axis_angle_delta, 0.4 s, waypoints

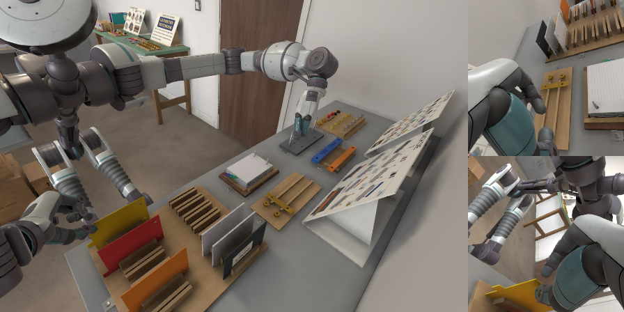R 502 -155 119, -5 56 -83, -93 28 25, 4, tips 21 40 153, 24 76 155, 9 54 93. L 713 488 162, 0 0 -100, -38 93 0, 12, tips 24 -35 133, 26 -81 135, 8 -54 93. Base. Camera 948 -196 584, -47 63 -62, 77 64 6

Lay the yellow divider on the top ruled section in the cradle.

right position: 0.0 0.0 -2.4; rotation: -0.94 -0.10 -0.32 0.2; gripper: 0.0; thumb: 0.0 0.4 0.0; index: 0.1 -0.7 0.0; middle: 0.0 0.0 -0.1
left position: -0.1 -0.1 0.0; rotation: -0.48 -0.39 0.79 0.2; gripper: 1.2; thumb: 0.0 0.0 0.0; index: 0.0 -0.1 -0.1; middle: 0.0 -0.1 -0.1
base: 0.0 0.0 0.0
